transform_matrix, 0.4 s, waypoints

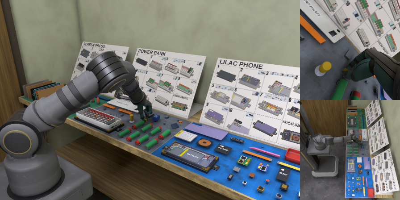R 581 22 15, 0 0 -100, 100 -1 0, 1, tips 13 30 105, 13 49 105, 5 37 62. Base. Camera -184 -594 494, 74 57 -37, 60 -80 -2
matrix: 0.011 1.000 0.002 0.581 1.000 -0.011 0.000 0.022 0.000 0.002 -1.000 0.015; gripper: 0.001; thumb: 0.013 0.030 0.105; index: 0.013 0.049 0.105; middle: 0.005 0.037 0.062
base: 0.000 0.000 0.000

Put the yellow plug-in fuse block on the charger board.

matrix: 0.023 1.000 0.003 0.581 1.000 -0.023 0.003 0.021 0.003 0.003 -1.000 0.039; gripper: 0.000; thumb: 0.013 0.036 0.104; index: 0.014 0.044 0.104; middle: 0.005 0.037 0.058
base: 0.000 0.001 0.000
